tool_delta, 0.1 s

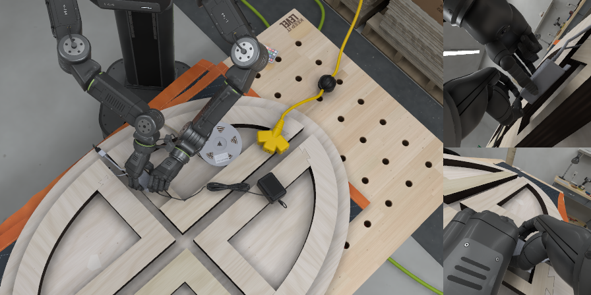R -127 1565 537, 24 94 -23, -68 -1 -74, 34, tips 12 15 104, 19 62 105, 5 62 105, -9 36 47, -18 35 42. L -97 1566 504, -24 70 -67, 56 66 50, 0, tips 12 -30 91, 16 -45 92, 6 -37 53, -9 -36 47, -18 -35 43. Camera 1643, 6 92 38, 100 -6 0

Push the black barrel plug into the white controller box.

R501500500500500500485t505533489i499483496m500484495r500500500l500500500 L498500501500500500500t505489493i502511493m500500500r500500500l500500500
